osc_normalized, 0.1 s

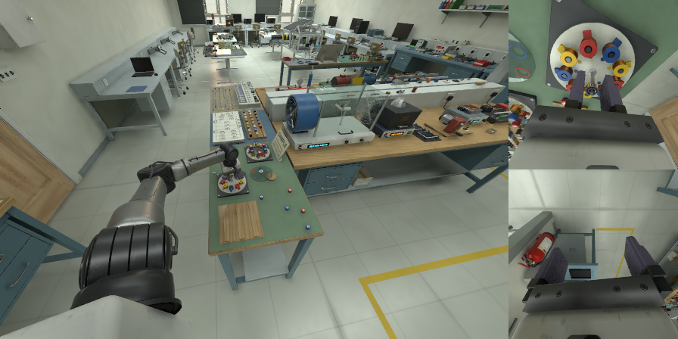R 363 -514 479, 0 0 -100, 0 100 0, 94. L 302 714 70, 0 1 -100, -100 -4 0, 27. Base. Head 69 45. Camera 189 76 752, 25 67 -70, 93 -36 0

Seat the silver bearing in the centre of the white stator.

[0.000, 0.000, 0.000, 0.000, 0.000, 0.000, -1.00, -0.003, 0.018, 0.019, 0.000, 0.000, 0.000, 0.42, 0.000, 0.000, 0.000, 0.000, 0.000]
